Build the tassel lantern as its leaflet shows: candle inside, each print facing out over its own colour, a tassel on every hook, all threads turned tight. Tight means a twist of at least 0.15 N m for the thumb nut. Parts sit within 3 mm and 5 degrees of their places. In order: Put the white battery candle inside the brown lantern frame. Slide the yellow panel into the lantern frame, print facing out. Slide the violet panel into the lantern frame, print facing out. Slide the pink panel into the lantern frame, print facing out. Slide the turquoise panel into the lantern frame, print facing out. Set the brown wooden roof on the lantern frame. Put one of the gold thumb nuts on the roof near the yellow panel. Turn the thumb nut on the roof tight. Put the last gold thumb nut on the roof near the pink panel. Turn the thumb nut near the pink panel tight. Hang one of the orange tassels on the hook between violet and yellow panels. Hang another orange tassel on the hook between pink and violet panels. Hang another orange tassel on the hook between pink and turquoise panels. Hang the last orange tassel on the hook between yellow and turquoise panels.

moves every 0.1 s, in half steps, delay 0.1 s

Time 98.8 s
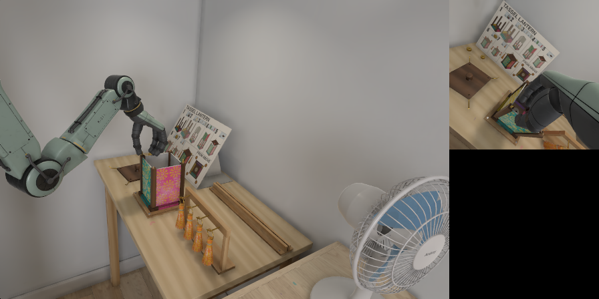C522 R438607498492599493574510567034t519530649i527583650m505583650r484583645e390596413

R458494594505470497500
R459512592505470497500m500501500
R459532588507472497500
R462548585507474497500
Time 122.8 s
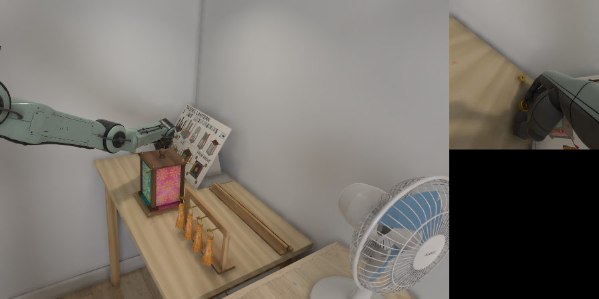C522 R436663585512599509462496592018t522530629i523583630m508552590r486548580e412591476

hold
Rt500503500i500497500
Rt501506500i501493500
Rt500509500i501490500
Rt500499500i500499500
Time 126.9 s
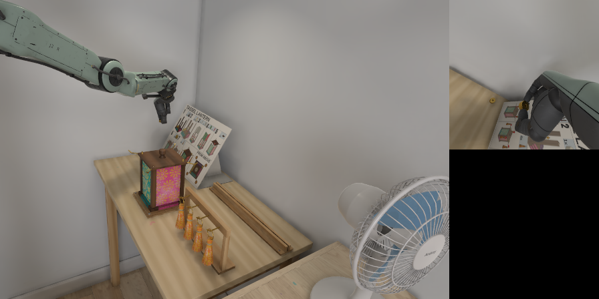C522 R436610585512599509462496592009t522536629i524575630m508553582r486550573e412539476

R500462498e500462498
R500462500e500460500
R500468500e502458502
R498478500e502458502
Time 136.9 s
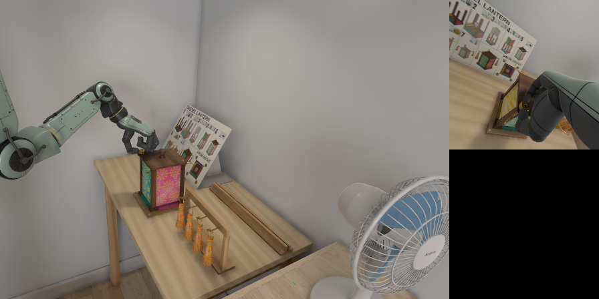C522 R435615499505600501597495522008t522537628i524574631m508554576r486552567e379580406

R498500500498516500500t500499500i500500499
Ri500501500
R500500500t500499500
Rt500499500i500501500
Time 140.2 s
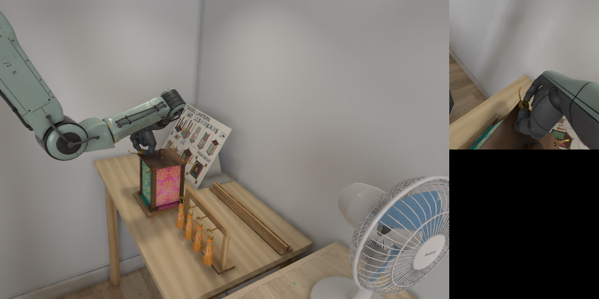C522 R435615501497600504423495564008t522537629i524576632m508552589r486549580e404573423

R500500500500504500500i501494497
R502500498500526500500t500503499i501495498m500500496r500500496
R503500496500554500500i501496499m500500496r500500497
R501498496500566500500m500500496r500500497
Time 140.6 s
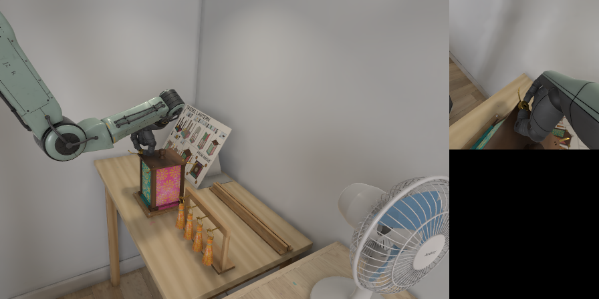C522 R435615501497600503429496570008t523536628i524574630m508552585r486549576e402574421

R499498496500568500500t500503499i500495498m500500496r500501497
R501500496500570500500i501494498m500500496r500501497
R500500498502570498500m500500496r500501497
R498500498502570498500r500501497
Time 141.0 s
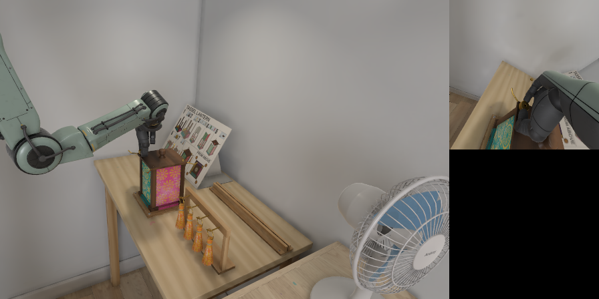C522 R435615500498600503472496596007t522537628i524574630m508552580r486550572e391579410

R499500496500568498500t501503499m500501498r500501497
R500500498500564498500
R498500498500562498500
R498500498500560498500i500494497m500501499r500501499
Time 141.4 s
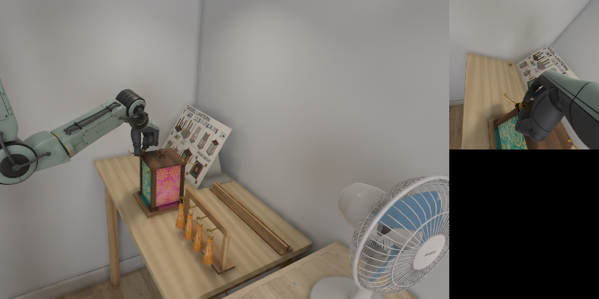C522 R435615500501600504523496597008t522536628i524574631m508553577r486551568e381581402

R498500498500558498500
R498500500500558500500
R498500500500558500500
R498500500500558498500
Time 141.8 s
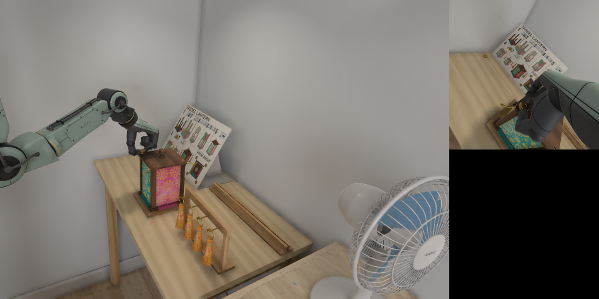C522 R435615499503600503563496578008t522536628i524574631m508554576r486552567e378581399

R498500500500562498500
R498500500500564500500
R498500502500566500500
R496500501498566500500i501495498
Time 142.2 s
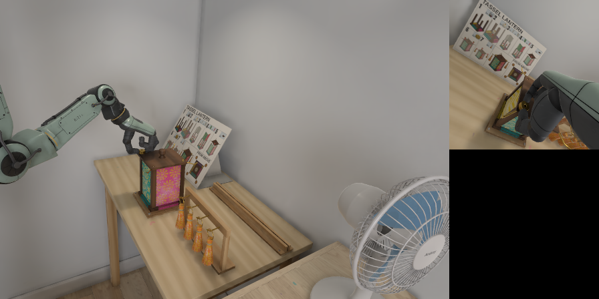C522 R435615499504600502591495541008t522536628i524574631m508554576r486552567e378581403

R498500502498546500500t500501499i500498499
Rt500499500i500501500
hold
R500500498500500502500t500499500
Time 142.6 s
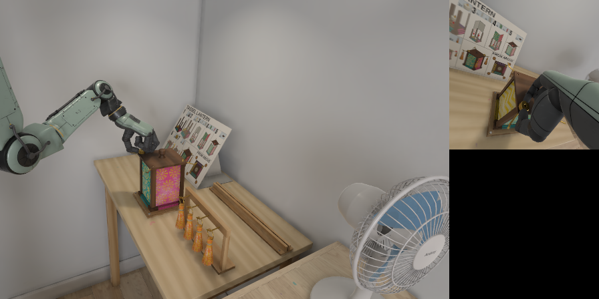C522 R434615499505600501599495509009t522536628i524574631m508554576r486552567e380580411

Rt500499500i500501500
Rt500497500i499502499
Rt500493501i499507499m500499503r500499502
Rt500494500i499506500m500499507r500499506
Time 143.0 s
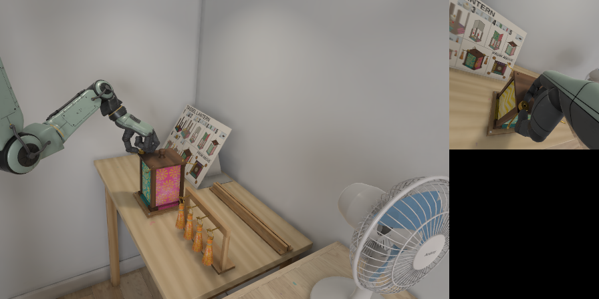C522 R435615499505600501599495509012t522534628i523576631m508554576r486552567e380580411

Rt500498500m500500507r500499507
R500500500500498500500t501502500m500500507r500499507
R500500500500476500500m500500507r500499506
R502498500500450500500t500501500r500498505
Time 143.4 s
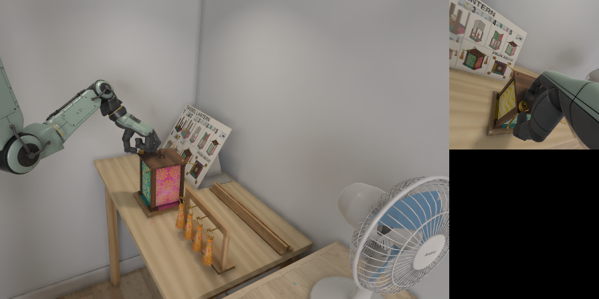C522 R434615499505600501599495510019t522530629i523582631m508553584r486550574e380580411

R502496498500436500500
R502494498500434500500m500500501
R502496500502436500500m500500501r500500501
R502498502502438500500
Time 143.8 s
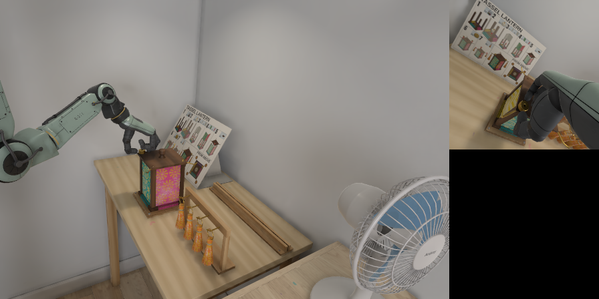C522 R435614499504600501586496550018t522531629i523582631m508553589r486548579e378581402

R502500502502438500500
R502500500502440500500
R502500500500442500500
R500500500500440500500
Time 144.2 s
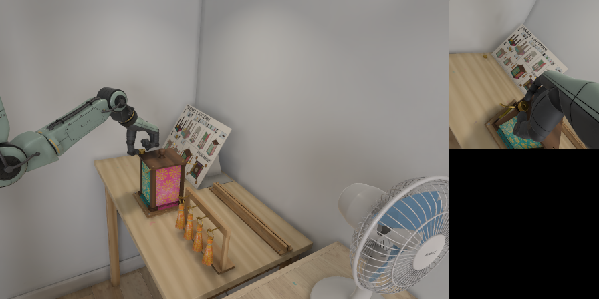C522 R435614500502600503554496584018t522531629i523582631m508553589r486548580e378581399

R500500502502440500500
R502500502500438500500
R502500502500434500500
R502500502500432502500
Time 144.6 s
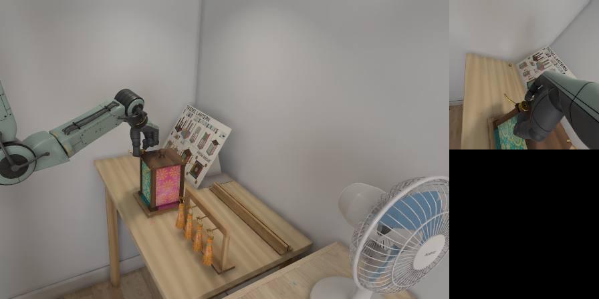C522 R435614500501600504511496599018t522531629i523582631m508553589r486548580e383581403

R502500500500432502500
R502500502498430500500
R500500502498430500500t500501500i500499500
R500502502498432502500t500504500i500495500
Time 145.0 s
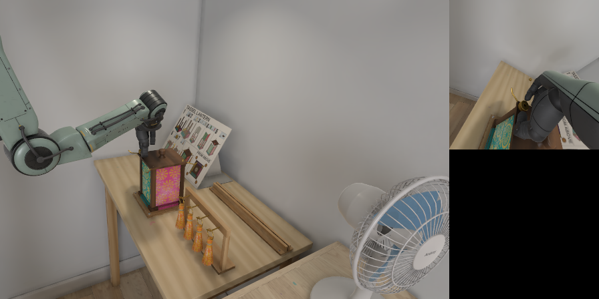C522 R435614500499600505460495592018t522531629i523582631m508553589r486548580e394578412

R500504502498434502500t500508500i501492500
R498502500498454502500t500510500i501493500
Rt500508500i500498500
Rt500496499i500499498m500500499r500500499
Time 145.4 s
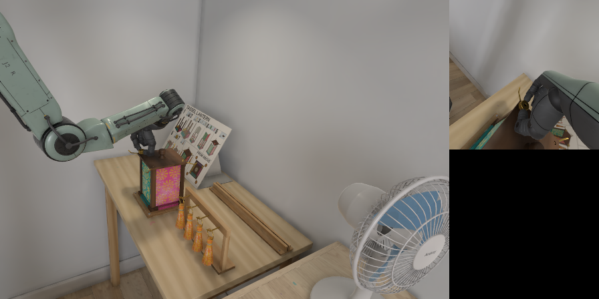C522 R435615501497600503424496565008t522537629i523576631m508553589r486548580e404573422

R498500498500500500500t501497498i501496497m500500497r500500497
Rt501499498i501494497m500500496r500500496
Rm500500496
R502500500t500504499i501494499m500500496r500500497
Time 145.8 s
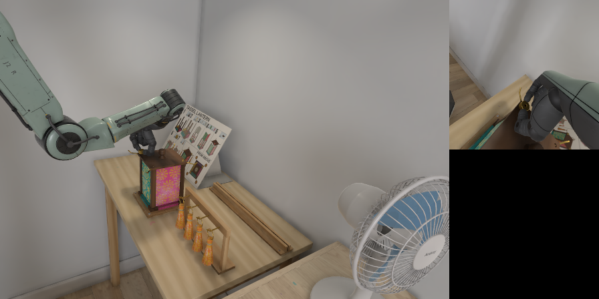C522 R434615500497600503423496564009t523536628i524575630m508553587r486548577e404573423

Rt500504499m500500496r500500497
Rt500504499m500500496r500500497
R502500500500504500500t500504499i501494498m500500496r500501497
R502502500500526500500m500500496r500501497
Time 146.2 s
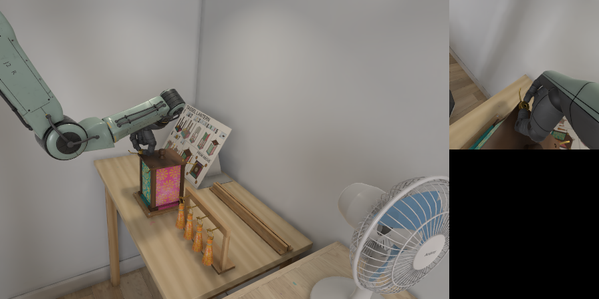C522 R434615501497600503423496564008t523537628i524574630m508553582r486548573e404573423

R502502498500554500500m500500497r500501497
R501500496500566500500m500501497r500501497
R501500494500568500500
R501502496500570500500
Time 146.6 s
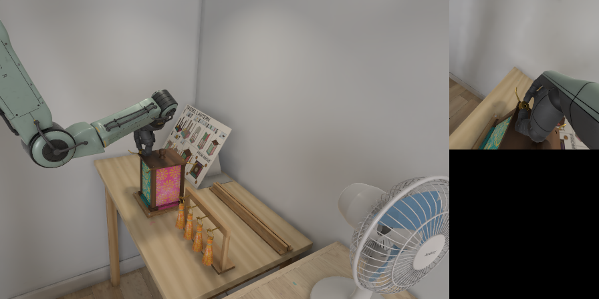C522 R435615501498600503448496585008t522537628i524574631m508553577r486550570e397576416

R500502498502570498500m500500499r500502498
R500502498502570498500
R500500498500568498500
R500500498500566498500
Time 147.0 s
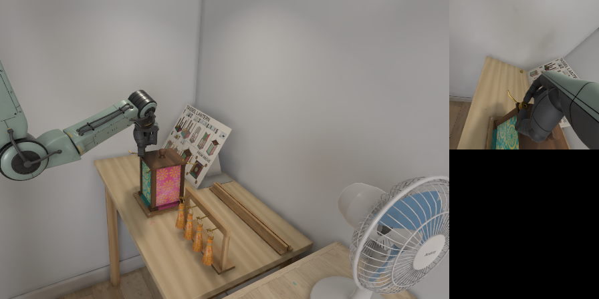C522 R435615500500600504498496600008t522537628i524574630m508554576r486552567e386580405

R498502498502562500500
R498502498502560500500
R498500498500558498500
R498500498498556498500
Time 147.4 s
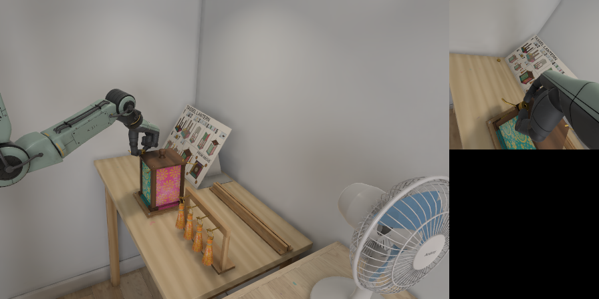C522 R435615500501600504545496589008t522537628i524574630m508554576r486552567e379581399

R498502500500558500500
R498502500500560500500
R498500500500562500500
R498502500500564500500
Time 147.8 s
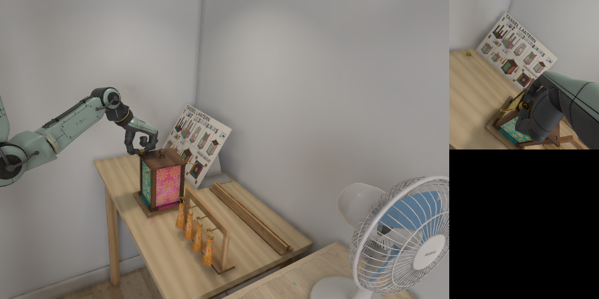C522 R435615499504600503579495562008t522537628i524574631m508554576r486552567e378581400

R498502500500566500500
R498500500498566500500i500495498
R498500502498546500500t500501499i500498499
Rt500499500i501500500
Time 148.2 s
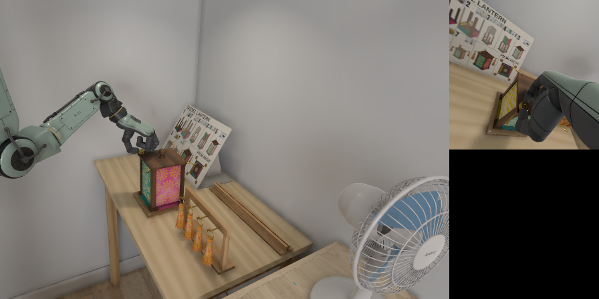C522 R435615499505600501598495517008t522537628i524574630m508554576r486552567e379580409

R500500500i500501500
R500500498500500502500t500499500
Rt500499500i499501500
Rt500497500i500502499
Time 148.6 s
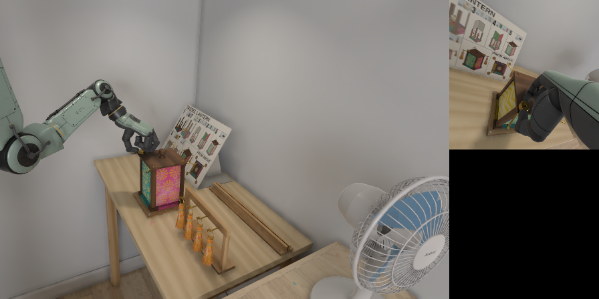C522 R434615499505600501599495509010t522535628i524575631m508554576r486552567e380580411

Rt500493501i499507499m500499503r500499502
Rt500495500m500499507r500497507
Rt500498500i499504500r500497509
R500500500500498500500m500500507r500497508
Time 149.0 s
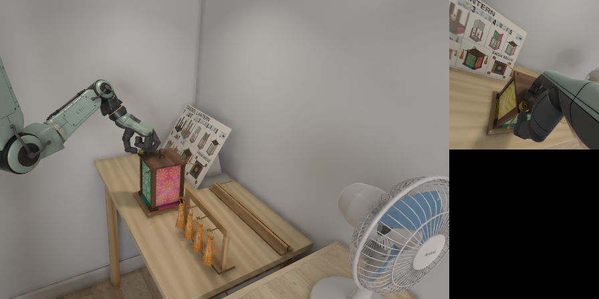C522 R434615499504600501600496509018t522530629i523581630m508553579r486551569e380580411

R500500500500476500500m500500507r500499506
R502498500500448500500m500500506
R502496500500436500500
R502496498500434500500m500500502
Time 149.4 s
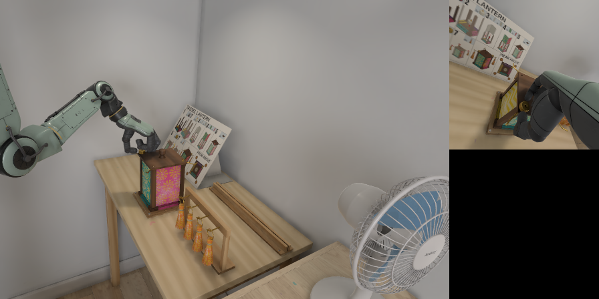C522 R435615499504600501596496528018t522530628i523582630m508553588r486548579e379580406

R502496500502436500500r500500501
R502498502502438500500
R502500502502440500500
R502500500502440500500
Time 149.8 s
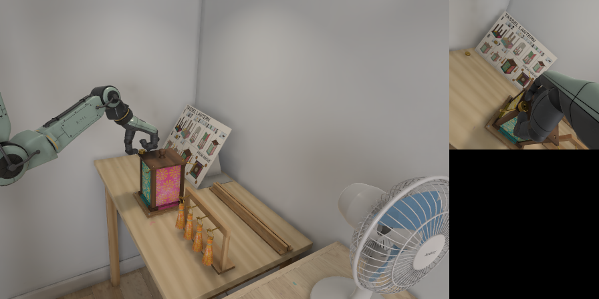C522 R435614499503600502572496569018t522530628i523582630m508552590r486548580e378581400

R502500500502440500500
R502500500502440500500
R502500502500440500500
R502500502500438500500
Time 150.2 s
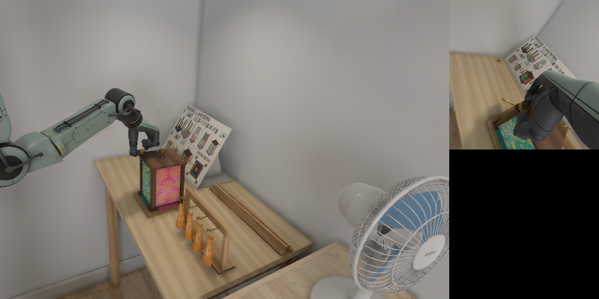C522 R435614500502600504534495594018t522530628i523582630m508552590r486548580e380581400

R502500502500434500500
R502500502500432500500
R500498502500432502500
R500500500498432502500
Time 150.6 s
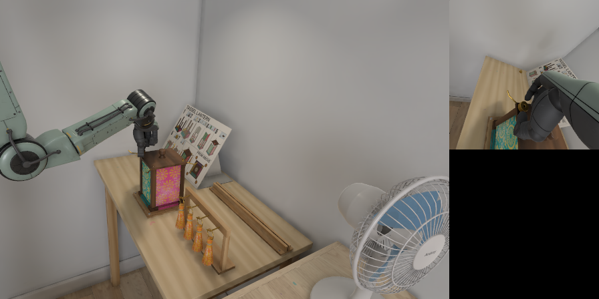C522 R435614500500600505485495599018t522530628i523582630m508552590r486548580e388580407

R500502502498432500500t500501500
R500502502498432502500t500504500i500496500
R500504502498432502500t501508500i501493500
R500502500498454500500t500510500i501490500
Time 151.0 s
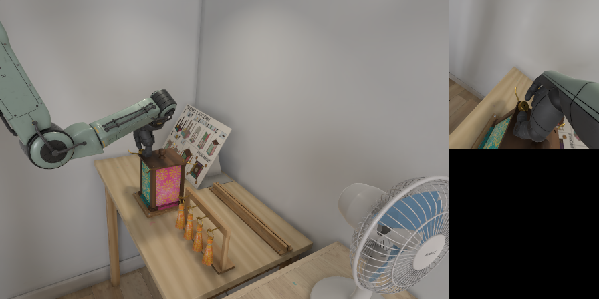C522 R435614501498600504438496578017t522531628i523581630m508552590r486548580e400575418

R500500500498482500500t500499500i500499500
Rt500500499i500499499m500500498r500500498
R498500498t501502498i501497498m500499496r500500496
hold
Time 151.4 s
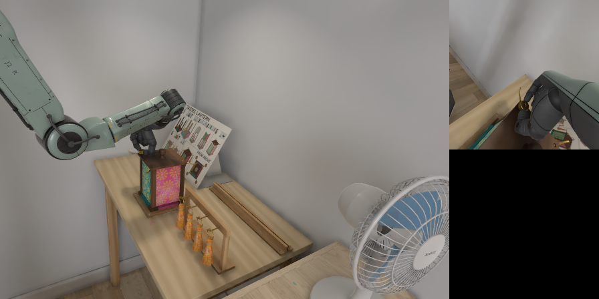C522 R435615501497600503423496563010t522535629i523577630m508553589r486548580e404572423

Rt501504499i501495499m500500496r500500496
Rt500502499i500497499m500500496r500500497
R500500500500512500500t500501500m500500496r500500497
R500500498500538500500i500498499m500500496r500501497
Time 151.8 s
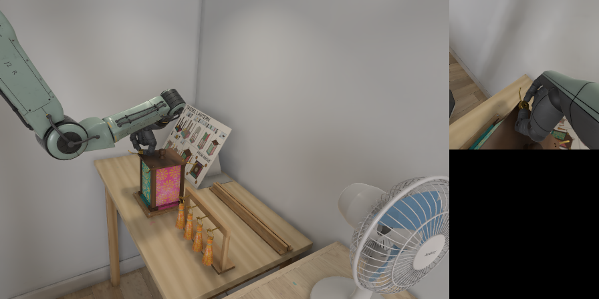C522 R435615501497600503423496564008t522537628i524576630m508552584r486548574e404573423

R501500496502560500500t500502500m500501498
R501500496502568500500r500502499
R500500498500570500500t501503499i501497499m500501499r500501499
R500500498500570500500t501503499m500501498r500501498
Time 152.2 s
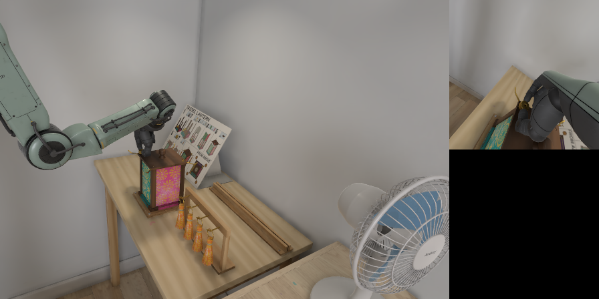C522 R435615500498600504453496588008t522537628i524575630m508553581r486549571e396577414

R500500498502568498500t501504499i501496499m500501497r500501497
R500500498502568498500t501505498m500501497
R498500498500568498500i500496498r500501498
R498500498500564498500t501506498i500495498m500500498
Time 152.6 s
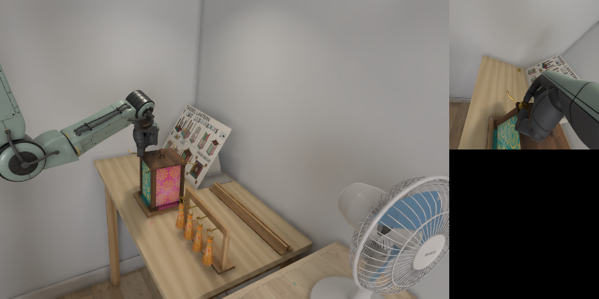C522 R435615500500600504503496600008t522537628i524575630m508554578r486551569e385580404

R498500498500560500500
R498500500500558500500
R500500500500558498500
R500500500500558498500
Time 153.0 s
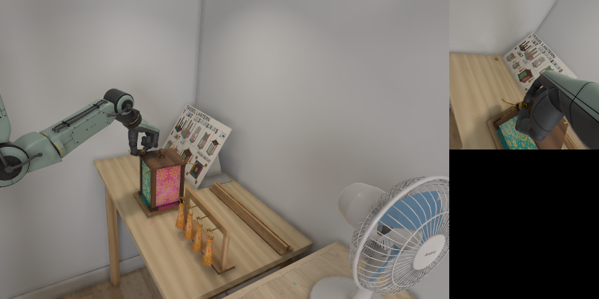C522 R435615500502600503548496588008t522537628i524574630m508554576r486552568e379581399

R498500500500558500500
R498500500500560500500
R498500500500564500500
R498500500500566500500
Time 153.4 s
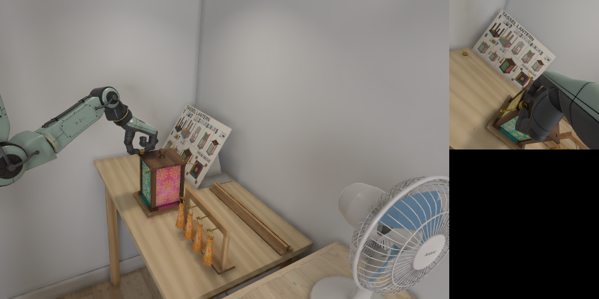C522 R435615499504600503581495558008t522537628i524574630m508554576r486552568e378581400

R498500500500566500500
R498500500498560500500t501503499i501497499
R500500500498534500500t500501500i500499500
Rt500499500i500501500
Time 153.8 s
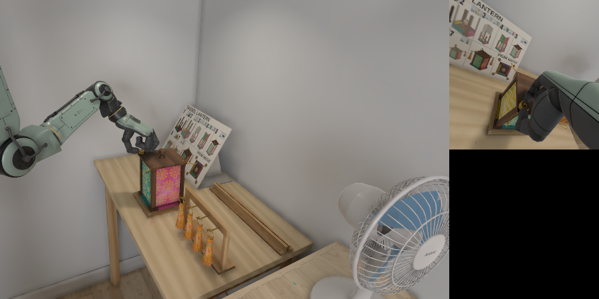C522 R434615499505600501599495514008t522537628i524575630m508554576r486552568e379580409

hold
Rt501499500i500501500
Rt500499500i500501500
Rt500496500i499504500
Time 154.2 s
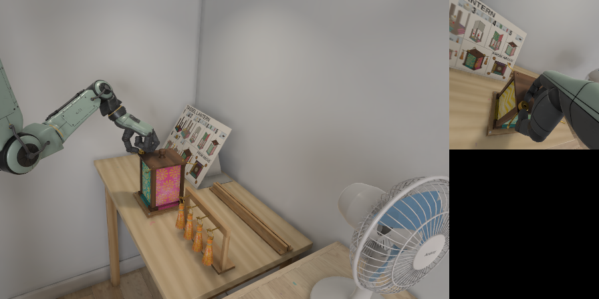C522 R434615499505600501599495509010t522536629i524576630m508554576r486552568e380580411

Rt500494501i499505500m500499505r500498504
Rt500495500m500499507r500497507
Rt500498500m500500507r500497508
R500500500500492502500i500501500m500500507r500499507
